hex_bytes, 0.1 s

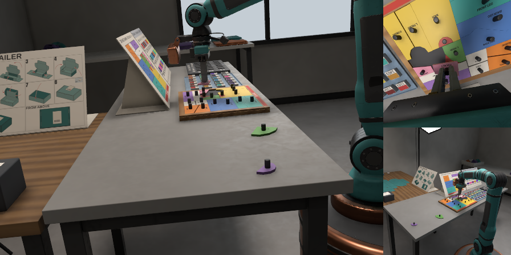R 26 243 1390, 0 100 -1, -10 -1 -99, 11. Camera 331, -3 30 96, 100 9 0

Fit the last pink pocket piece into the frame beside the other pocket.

84D72681D7FD801776FFF
